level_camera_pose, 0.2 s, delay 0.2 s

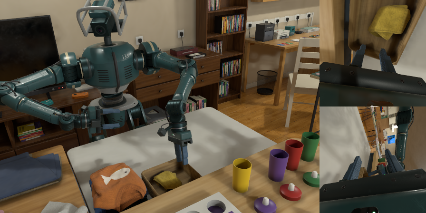R -221 538 1049, 94 14 32, 13 -99 5, 60. L 53 638 858, 7 95 -31, -45 30 84, 36. Base. Camera 1496, -2 42 91, 100 6 0
R445635512594514532513401505060 L513660464507595469455530584036 B500500500

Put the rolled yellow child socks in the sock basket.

L513657465507596472455528585036
